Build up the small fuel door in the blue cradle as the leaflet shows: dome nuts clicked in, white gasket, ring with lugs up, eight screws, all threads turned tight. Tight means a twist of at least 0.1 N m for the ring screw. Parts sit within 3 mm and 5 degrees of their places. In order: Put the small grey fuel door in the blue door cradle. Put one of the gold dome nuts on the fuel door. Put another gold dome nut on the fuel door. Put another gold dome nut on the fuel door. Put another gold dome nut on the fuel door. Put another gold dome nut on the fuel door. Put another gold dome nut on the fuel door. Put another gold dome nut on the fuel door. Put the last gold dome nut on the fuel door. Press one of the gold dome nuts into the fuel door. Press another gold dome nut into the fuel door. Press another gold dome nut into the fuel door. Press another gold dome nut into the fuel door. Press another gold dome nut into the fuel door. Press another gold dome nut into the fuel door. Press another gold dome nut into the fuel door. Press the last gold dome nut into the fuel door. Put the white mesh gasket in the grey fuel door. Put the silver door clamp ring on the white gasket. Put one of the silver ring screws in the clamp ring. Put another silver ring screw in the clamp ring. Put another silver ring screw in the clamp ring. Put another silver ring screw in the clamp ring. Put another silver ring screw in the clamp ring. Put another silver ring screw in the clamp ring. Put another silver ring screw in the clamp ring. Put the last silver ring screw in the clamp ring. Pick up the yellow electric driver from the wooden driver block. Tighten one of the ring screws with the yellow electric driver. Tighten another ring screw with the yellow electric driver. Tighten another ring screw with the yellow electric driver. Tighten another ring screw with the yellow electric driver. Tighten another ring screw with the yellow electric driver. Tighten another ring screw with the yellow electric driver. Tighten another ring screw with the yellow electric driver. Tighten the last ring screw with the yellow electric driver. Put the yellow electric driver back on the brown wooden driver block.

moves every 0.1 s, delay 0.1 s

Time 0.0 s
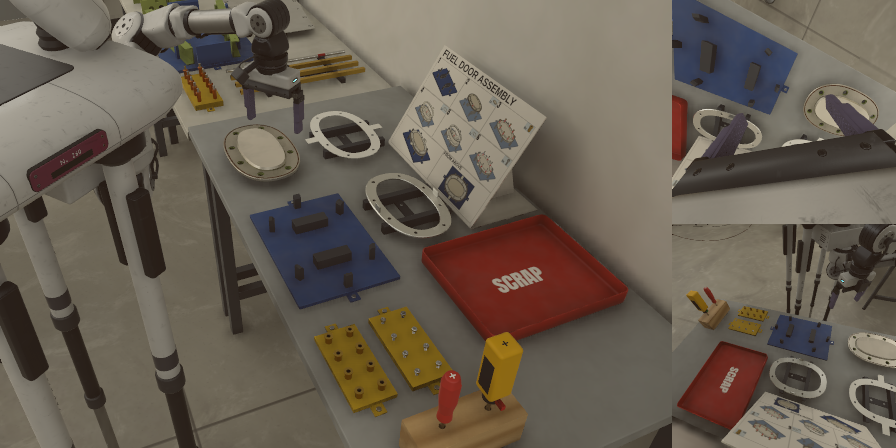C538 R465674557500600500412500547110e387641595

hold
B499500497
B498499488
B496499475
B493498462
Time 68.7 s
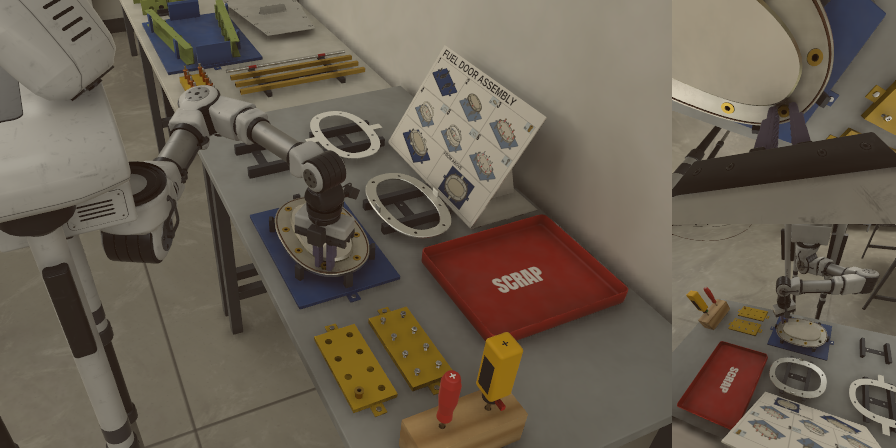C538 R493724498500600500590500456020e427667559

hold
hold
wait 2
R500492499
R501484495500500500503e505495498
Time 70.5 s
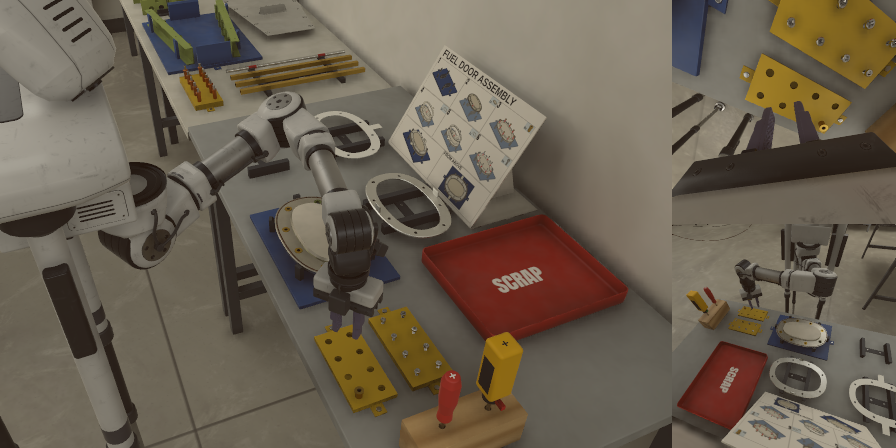C538 R505718443500600501590500457029e477656528

R510501453499499500500
R509504457
R506508471
R503511484
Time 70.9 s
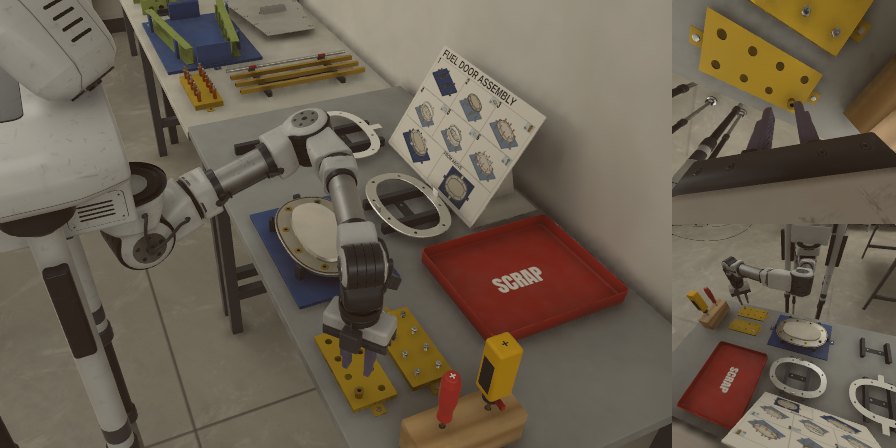C538 R509720425499600500590501457029e488657512

R502509495
hold
R500500500
hold
R500501500
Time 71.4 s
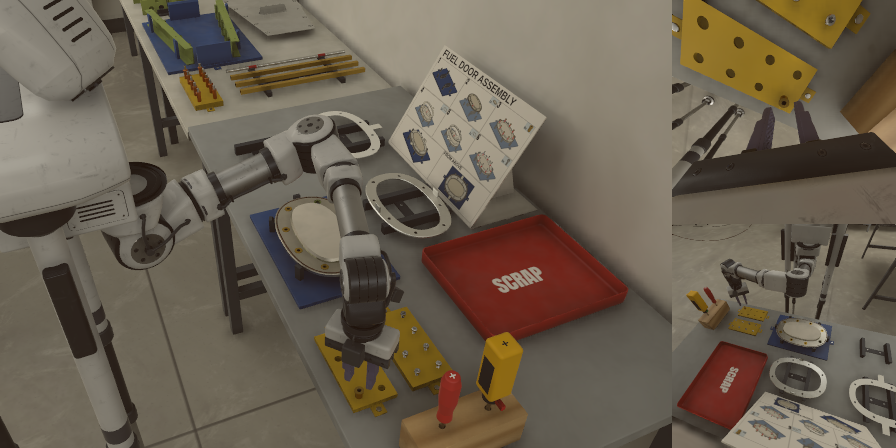C538 R509722424500600500590500457029e489658511

R500509500
R500517500
R500518500
R500513500
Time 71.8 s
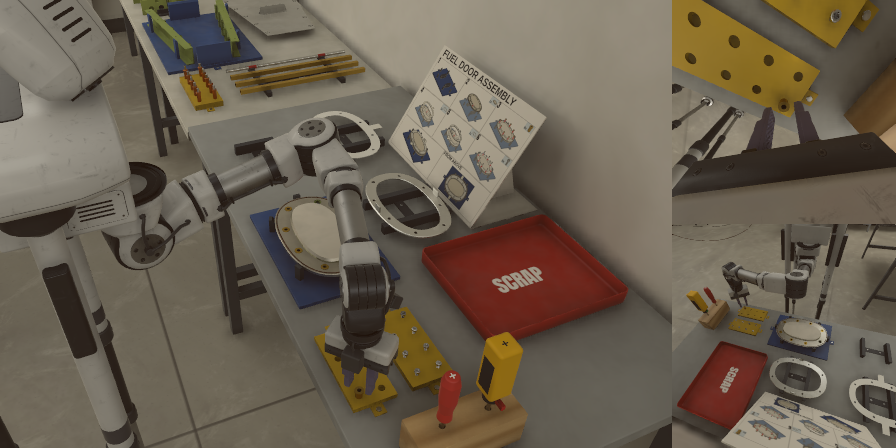C538 R509727424500600500590500457029e489660511

R500507500
hold
hold
R500500500500500500471
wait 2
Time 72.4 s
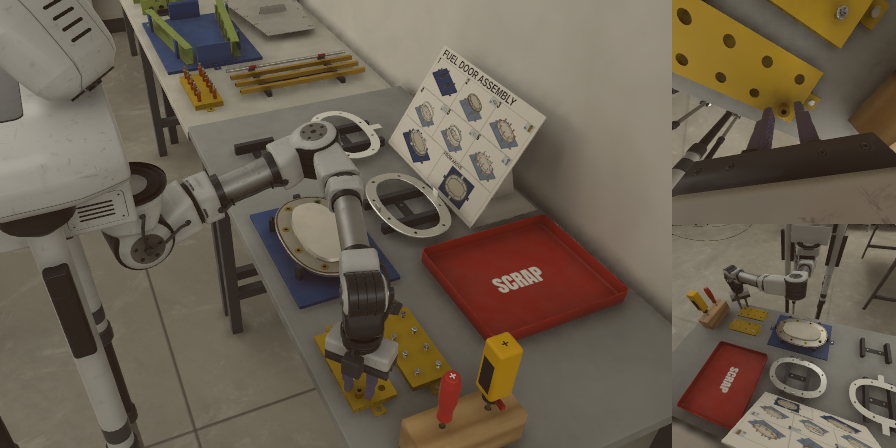C538 R509729424500600500590500457029e490661511

hold
hold
hold
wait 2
R500490500
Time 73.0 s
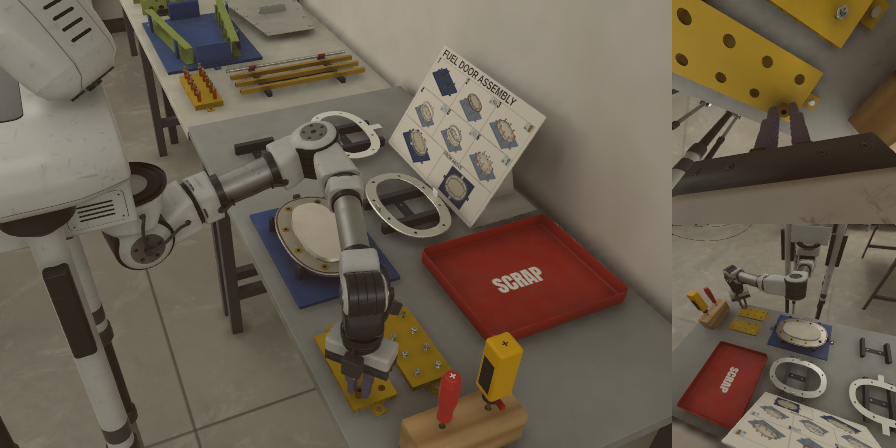C538 R509729424500600500590500457016e490661511

R499478501
R499465507
R497460517e487484515
R495472533e480491529
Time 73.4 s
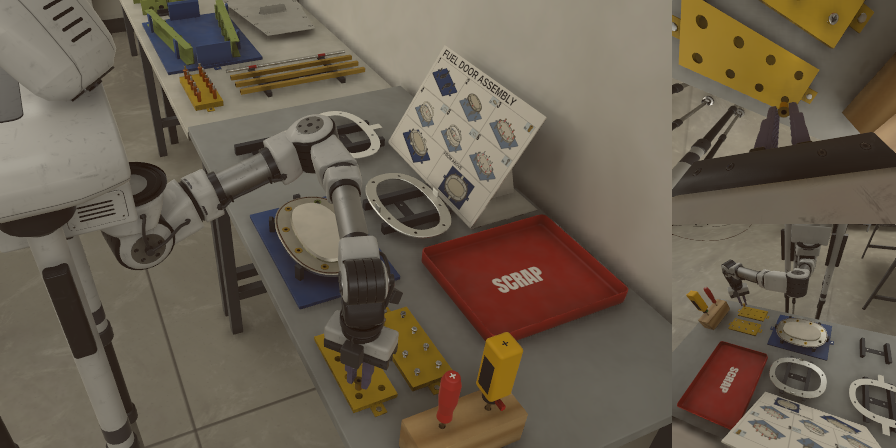C538 R509718426500600500590500457016e486655514

R493488547e472498541
R491498554e467503545
R491500555e463504544
R491500555e461507541
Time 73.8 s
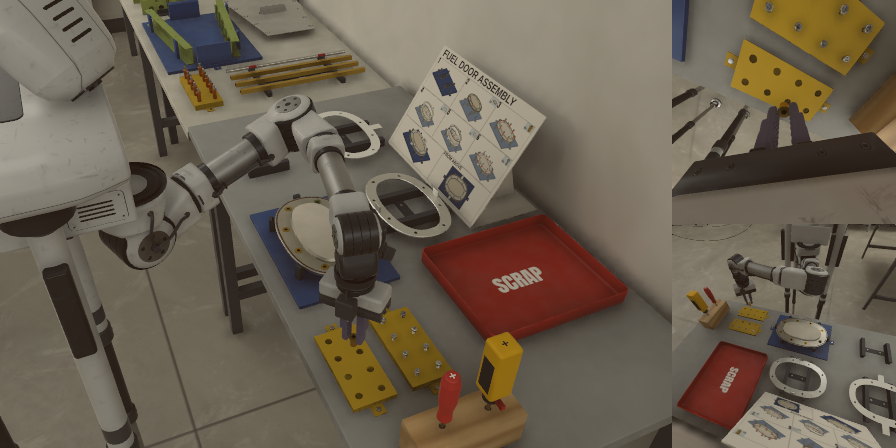C538 R506713446500600499590500457016e472655533

R491500554
R491501554
R491501554
R491500555
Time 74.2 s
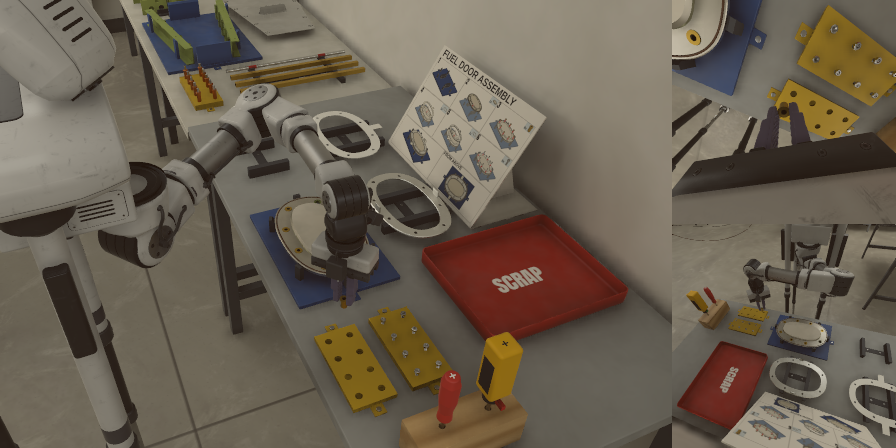C538 R502713469500600499590500457016e453659548

R491500555
R492500555501500500500e454512520
R492500554
R492500554
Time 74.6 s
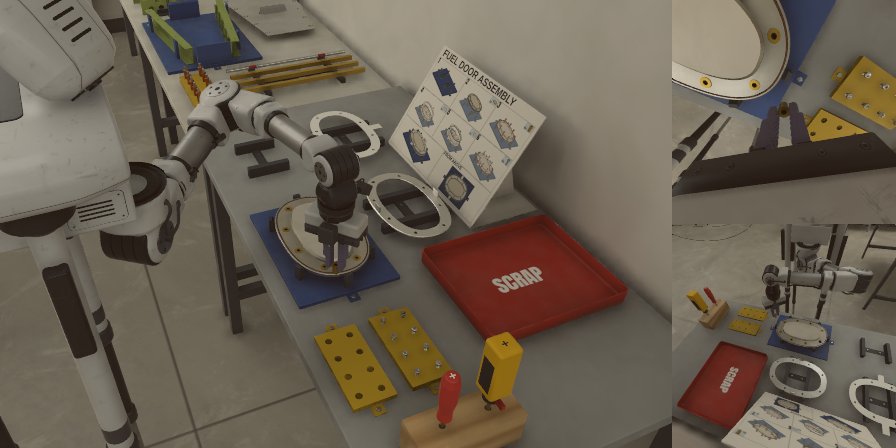C538 R498713492500600500590500457016e432664557

R491500554
R491500554
R491500555
R491500555
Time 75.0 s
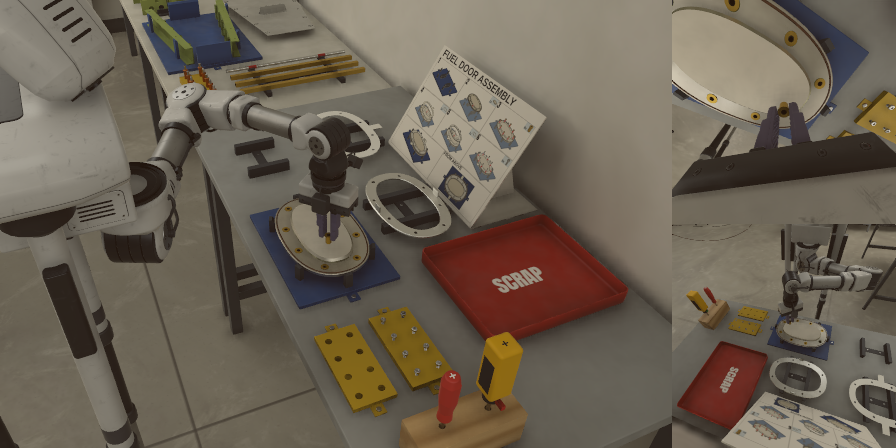C538 R494713516500600500590500457016e414667560

R491500554e468499500
R492500554e471492498
R492500553e476492497
R492502550e481500498
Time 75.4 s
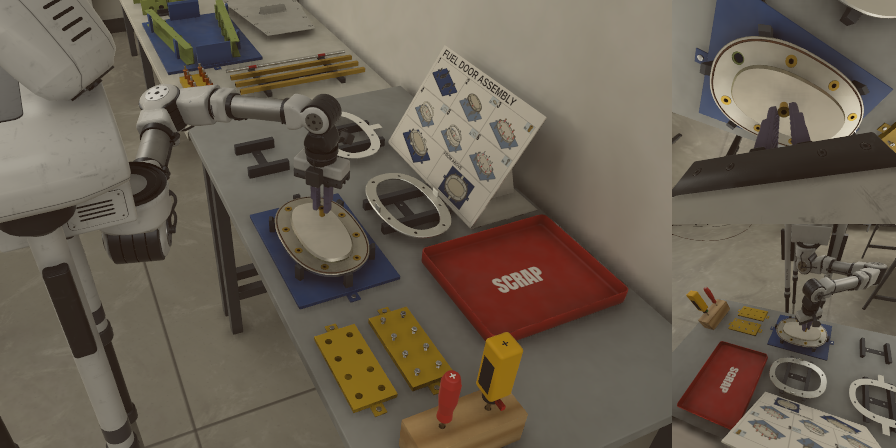C538 R490713539500600500590500457016e402666560

R493504544e486505499
R495510529
R498514514
R500510505
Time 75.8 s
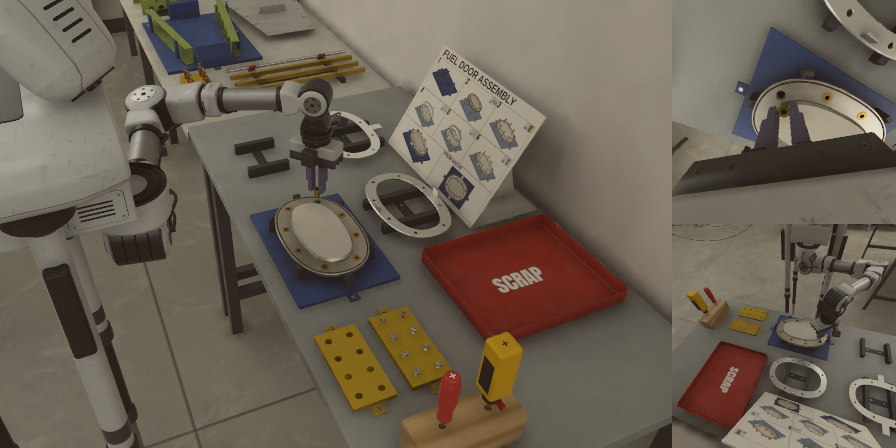C538 R487716555500600500590500457016e398669560

R500503501
hold
hold
hold
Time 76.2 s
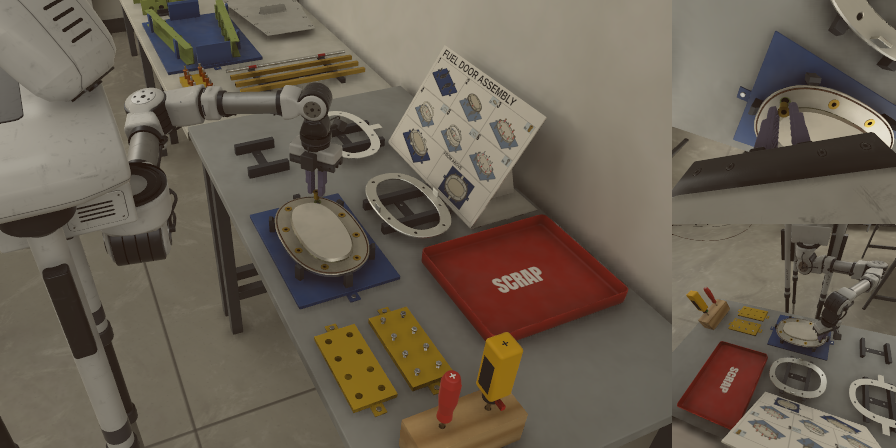C538 R487718555500600500590500457016e397669560

R501502500
R502505500
R502506500
R501506500
R500505500
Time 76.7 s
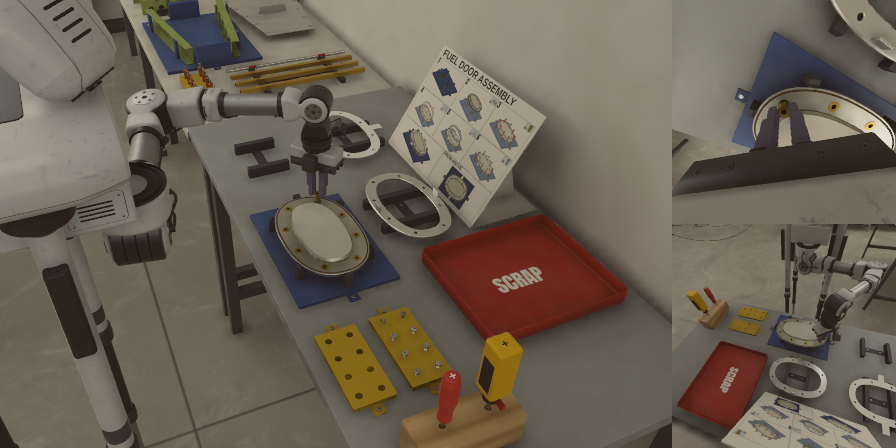C538 R487720555500600500590500457016e398670560

R500505500
R500506500
R500506500
R500506500
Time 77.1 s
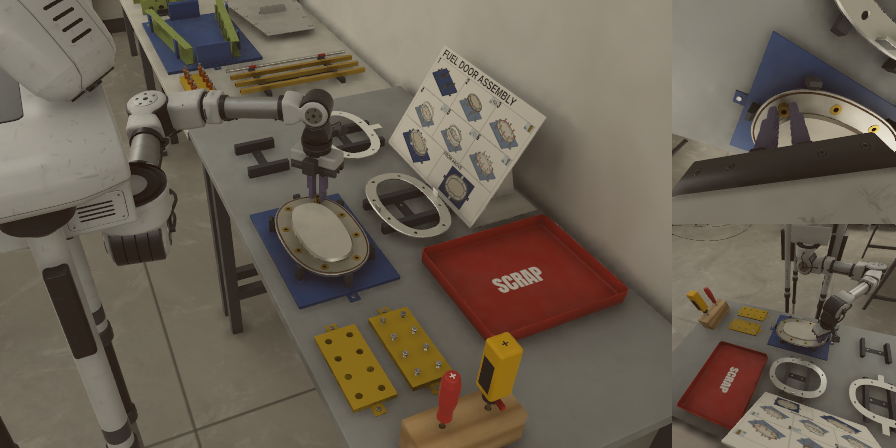C538 R487722555500600500590500457016e398671560

R500505500500500500510
R500503500
R500501500
hold
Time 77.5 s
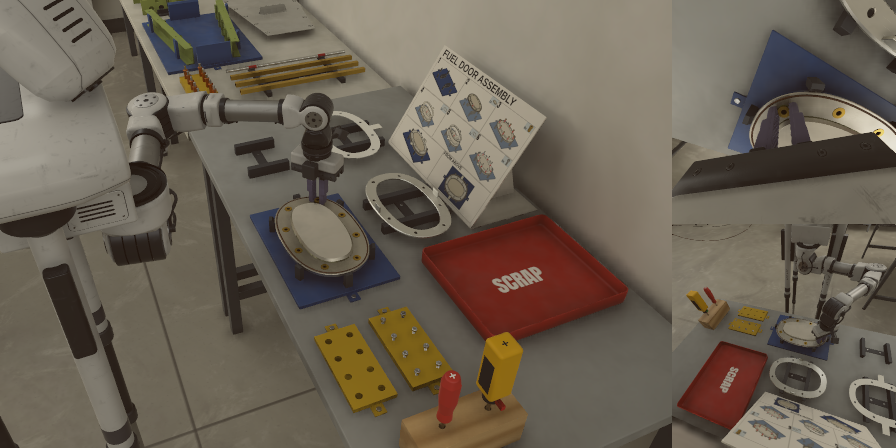C538 R487724555500600500590500457016e398672560

hold
hold
hold
hold
R500490500
